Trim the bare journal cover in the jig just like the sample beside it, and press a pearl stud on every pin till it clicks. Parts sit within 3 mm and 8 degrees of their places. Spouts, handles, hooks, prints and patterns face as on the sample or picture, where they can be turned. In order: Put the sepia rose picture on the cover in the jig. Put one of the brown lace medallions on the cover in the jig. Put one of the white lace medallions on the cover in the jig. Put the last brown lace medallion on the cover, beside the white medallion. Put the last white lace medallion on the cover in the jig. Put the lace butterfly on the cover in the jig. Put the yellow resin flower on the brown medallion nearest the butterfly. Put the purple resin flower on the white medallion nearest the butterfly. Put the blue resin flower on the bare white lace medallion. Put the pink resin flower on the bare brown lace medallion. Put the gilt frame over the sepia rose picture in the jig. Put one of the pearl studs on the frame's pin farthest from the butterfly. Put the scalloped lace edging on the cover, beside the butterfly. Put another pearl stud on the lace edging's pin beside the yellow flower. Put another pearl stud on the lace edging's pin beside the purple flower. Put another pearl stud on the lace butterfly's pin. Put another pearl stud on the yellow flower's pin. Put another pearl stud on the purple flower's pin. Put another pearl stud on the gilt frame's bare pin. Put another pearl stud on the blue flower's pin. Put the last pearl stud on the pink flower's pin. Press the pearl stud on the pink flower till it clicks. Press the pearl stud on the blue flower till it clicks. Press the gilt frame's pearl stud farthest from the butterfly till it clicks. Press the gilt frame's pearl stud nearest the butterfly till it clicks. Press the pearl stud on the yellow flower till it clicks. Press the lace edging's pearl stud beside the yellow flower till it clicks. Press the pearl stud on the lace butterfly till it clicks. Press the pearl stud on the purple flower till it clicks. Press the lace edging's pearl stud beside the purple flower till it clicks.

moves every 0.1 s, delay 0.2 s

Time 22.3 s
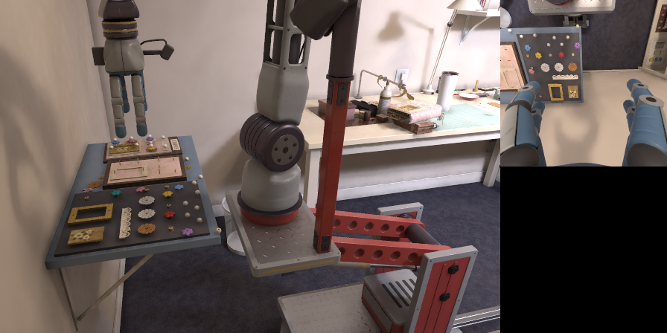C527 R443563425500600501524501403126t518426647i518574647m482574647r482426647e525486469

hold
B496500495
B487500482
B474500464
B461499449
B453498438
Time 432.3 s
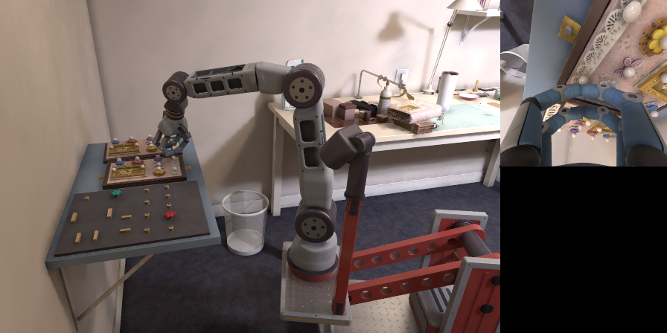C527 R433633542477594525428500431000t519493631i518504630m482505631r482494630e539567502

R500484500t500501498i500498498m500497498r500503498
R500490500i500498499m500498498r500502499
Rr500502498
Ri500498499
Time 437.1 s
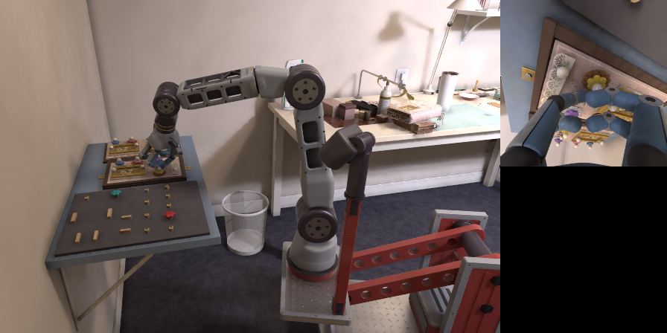C527 R430636520477594526426500433000t500499646i518511609m482511608r482489608e538567499

R498500499
R498500500
R498500500
hold
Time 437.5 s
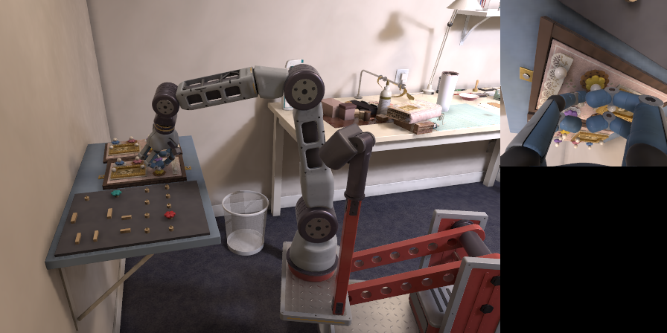C527 R429636520477594526426500433000t500499646i518511609m482511608r482489608e537567499

hold
hold
R500499500
R500497500
R500494500
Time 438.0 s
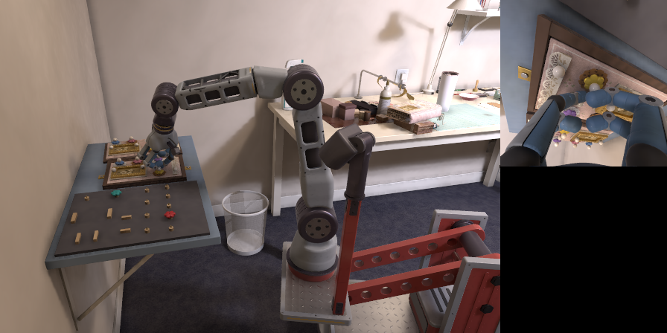C527 R429636520477594526426500433000t500499646i518511609m482511608r482489608e537567499

R500489500
R500486500
R500487500
R500490499
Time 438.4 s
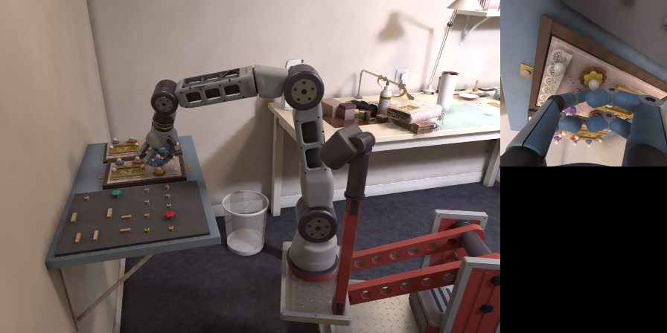C527 R429633520477594526426500433000t500499646i518511609m482511608r482489608e537567499

R500494499
hold
hold
hold
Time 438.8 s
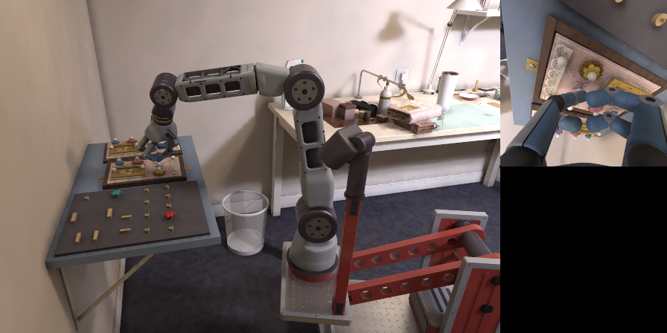C527 R429629520477594526426500433000t500499646i518511609m482511608r482489608e537567499

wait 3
R499494502495503496500
R498486503490505492500
R496480505485506488500
R496476506482507485500
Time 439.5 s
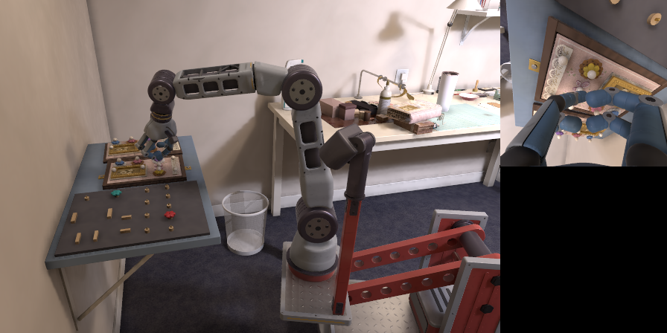C527 R429627520481596522424500435000t500499646i518511609m482511608r482489608e536567499

R496475508479508484500
R496475508479509485500
R497479508482508488500
R498485506485506490500
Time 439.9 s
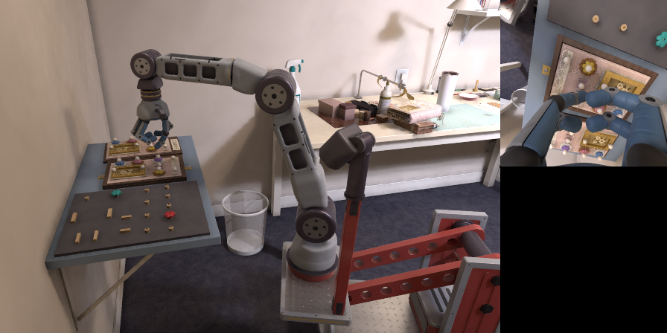C527 R428617522502600496417499444000t500499646i518511609m482511608r482489608e520571504

R499490503490504494500
R498495502495502496500
hold
hold
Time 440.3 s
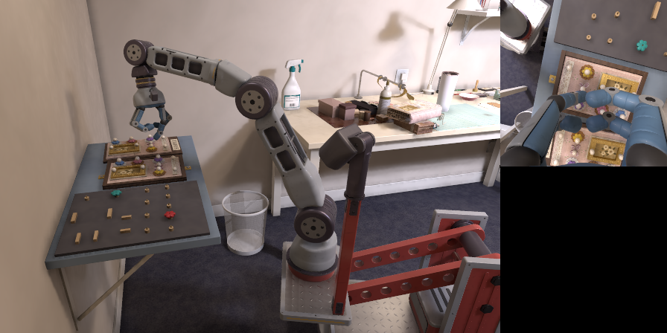C527 R428611523512597477413499451000t500499646i518511609m482511608r482489608e507578511

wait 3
Rt501497502i500501504m500501504r500499504
Rt504479507i500509521m500509521r500491521
Rt510455507i500533536m500533536r500467536
Rt515439500i500549533m500550533r500450533
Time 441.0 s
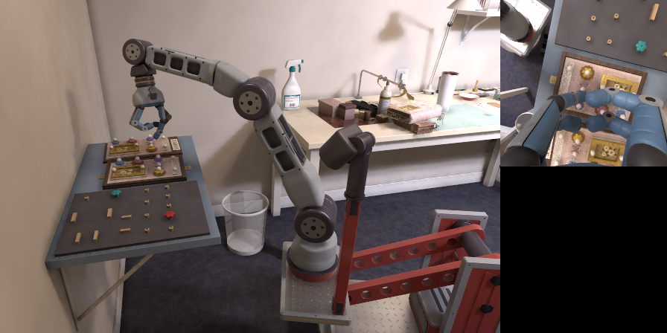C527 R427611524514596476413500451000t500499647i518512609m482511609r482489609e505578512

Rt511451494i500551516m500552516r500448516
Rt508472493
Rt504487495i500515498m500515498r500485498
hold
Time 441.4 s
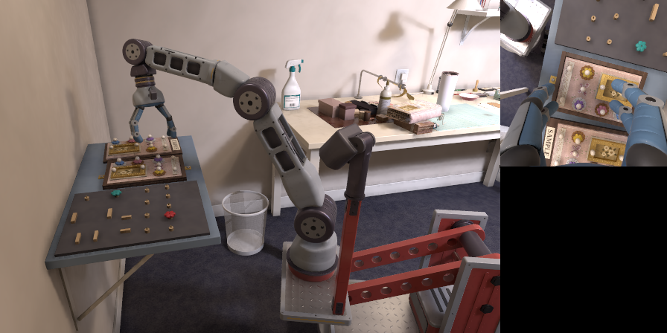C527 R427611524514596476413500451104t514439651i518559648m482559648r482441648e505578512

hold
Rt500499500i500501500
hold
hold
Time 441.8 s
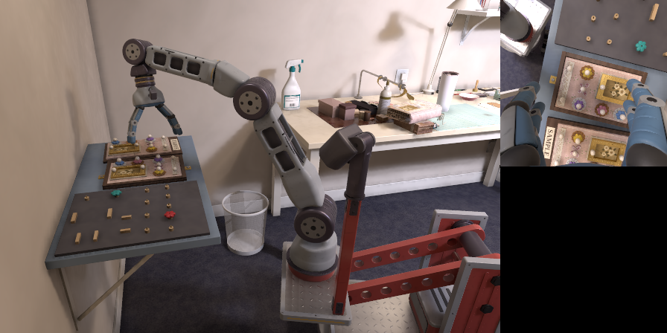C527 R427611524514596476413500451126t518426646i518573647m482573647r482427647e505578512

hold
hold
hold
hold
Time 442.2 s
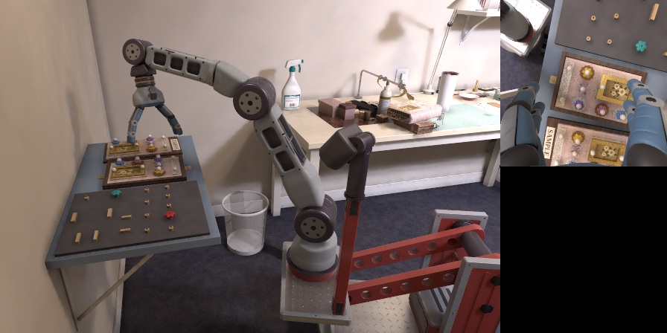C527 R427611524514596476413500451126t518426646i518574647m482573647r482427647e505578512

hold
hold
hold
hold
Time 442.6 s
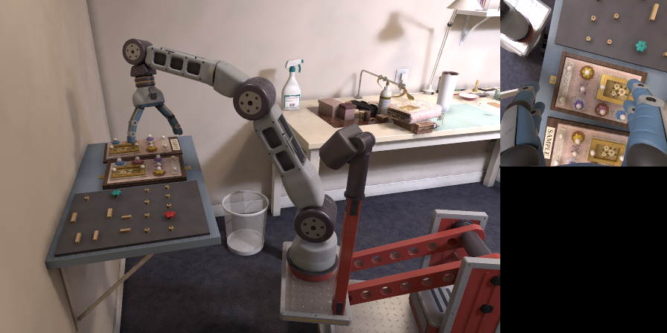C527 R427611524514596476413500451126t518426646i518574647m482573647r482427647e505578512

done
